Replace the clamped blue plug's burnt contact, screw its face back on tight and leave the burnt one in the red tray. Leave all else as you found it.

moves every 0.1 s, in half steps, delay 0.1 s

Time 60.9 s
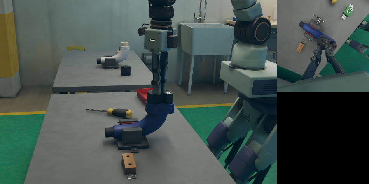C518 R518573484500600499563500578015e570459539

R500500500500524500500
hold
hold
R500500500500454500485
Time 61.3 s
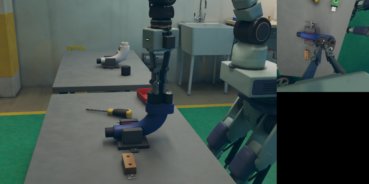C518 R518572484500600499583500555015e571459538

R500500500500408500500
R500498500500392500500
R502496502500390500500
R500494502500390500500
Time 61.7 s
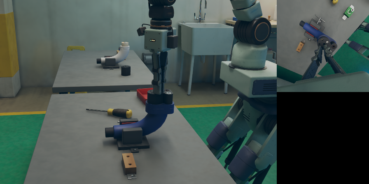C518 R518573484500600500543500590008e569460540

R500494500500392500500
R500498500500392500500
R500498500498398500500e488502514
R500498500498438500500
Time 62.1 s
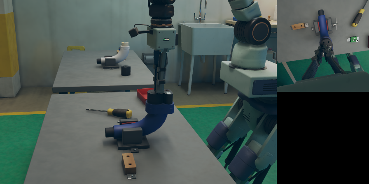C518 R518572484500600500463500593008e565461545

R500500500500478500500
hold
hold
R500478500
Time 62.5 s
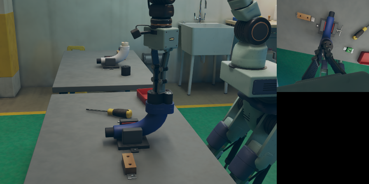C518 R518571484500600500438500579008e565461546

R500456500
R500448498500506500500
R496452492500516500500
R490460478500538500500
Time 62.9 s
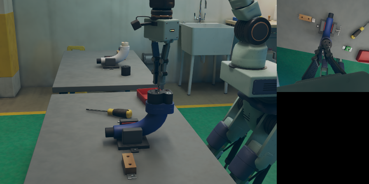C518 R518564484500600500440500580008e567459547

R486470466500564498500
R479490454502586498500
R473508444502600500500
R471520438500606502500
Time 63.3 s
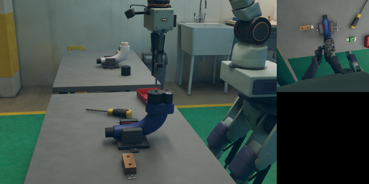C518 R515557477501600500481500598008e567461542

R471524438500608502500
R471526440500608502500
R471528438500608502500
R473526438500610502500
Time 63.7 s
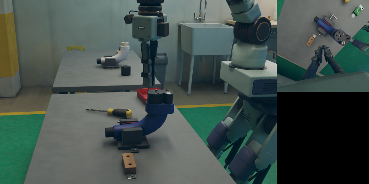C518 R508562464501600500557499582008e562469528

R473526438500610502500
R471526440500608502500
R471528440500608502500
R475538444500608502500
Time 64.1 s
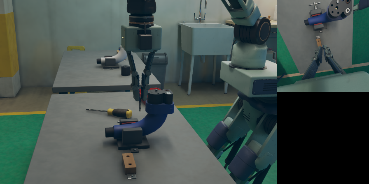C518 R502568451501600500599499515008e559481514

R479550450500608504500
R483558462498598502500
R488560474498584502500
R490552484498564502500
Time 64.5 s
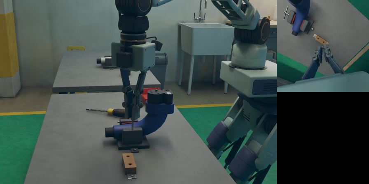C518 R498578440500600501580500440008e556496503

R494538488500544502500
R498520494500522500500
R500506500500506500500
hold
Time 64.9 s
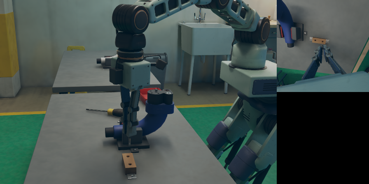C518 R496587437500600501555500416008e556503500

hold
hold
R502526502498500500500
R504552504
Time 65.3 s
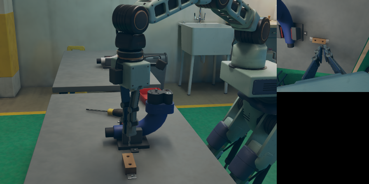C518 R496586437500600500554500416008e556502500

R504560504
R502552502
R502542500
R502536500
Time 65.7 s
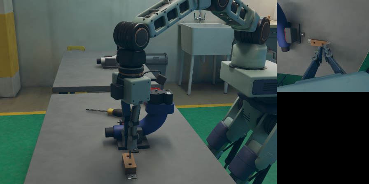C518 R497598438500600500554500416008e555504499

R500532500
R500528500
R500518500
hold
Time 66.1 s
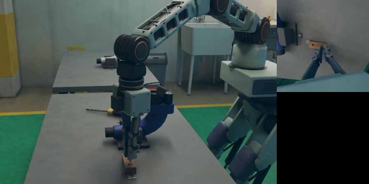C518 R497605438500600500554500416008e554508499

hold
hold
R500502500500500500510
R500502500500500500509
hold
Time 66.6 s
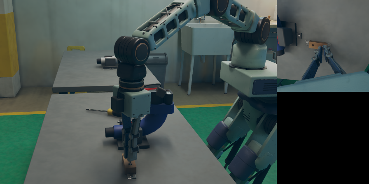C518 R497605438500600500554500416009e554508499

hold
R500496500500502500500
R500474502500508500500
R502450504500520500500
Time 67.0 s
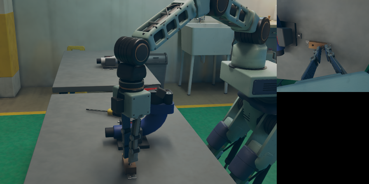C518 R497605438500600500554500416017e554508499

R504428510500542500497
R506418518500564500500
R510414532500582500500
R517418546500594500500
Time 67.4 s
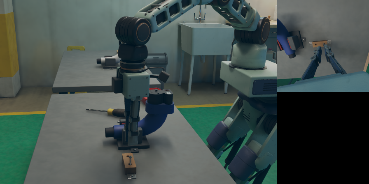C518 R498591440500600499527499404014e558498501

R521430558500600500500
R525444570500604500500e552428521
R527454574502602500500e554436521
R527456574502602500500e550442525
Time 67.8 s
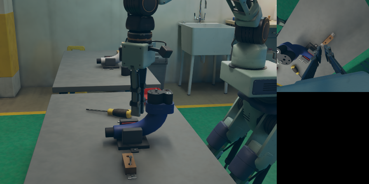C518 R502576452499600499455499411014e568481506

R527456576500604500500e548446527
R527458576500602500500e548450529
R527458574502602498500
R527458574502602498500
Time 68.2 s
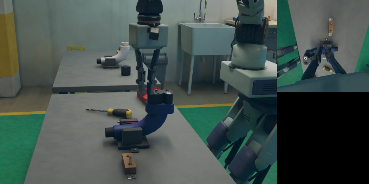C518 R508567469499600499405499467014e579468513

R525468572502602500500
R525482568502600500500
R521510556500590500500
R515534542500578500500
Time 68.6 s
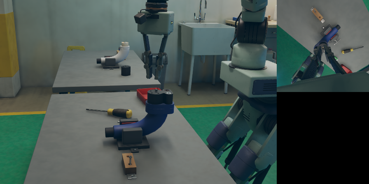C518 R514560484500600500409500542014e588460519

R510542528502558498500
R506536518502538500500
R502520508502518500500
R500506504500506500500
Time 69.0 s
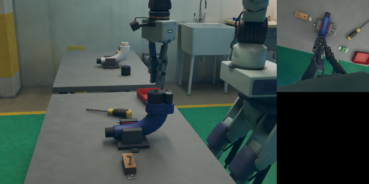C518 R516568491500600500437500578014e590460518

R500500500
hold
hold
hold
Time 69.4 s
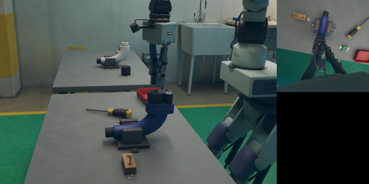C518 R517569492500600500439500579014e590460518

R498508498
R498518498
R500522498
R500520500
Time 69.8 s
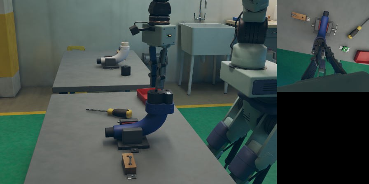C518 R516571491500600500439500579014e590461517

R500512500
hold
R500502500
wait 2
R500504500
R500508500
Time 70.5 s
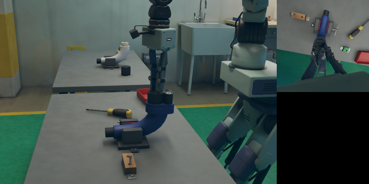C518 R516573491500600500439500579014e589462516

hold
hold
R500504500502452500486
R500502500502402500500
R500502502502384500500
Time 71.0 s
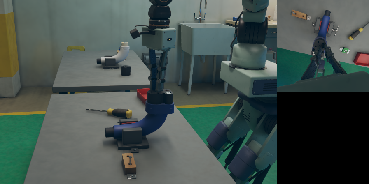C518 R516573491500600500429500570013e588461517

R502500500500384498500
R500500500500384498500
R500500500500384498500
R500502500500384500500e488494518
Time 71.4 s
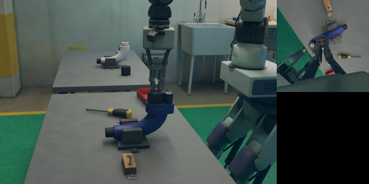C518 R516573491500600500400500491008e585459523

R500502500500386498500
R500502500500384498500
R500502500500384498500
R500502498500384500500
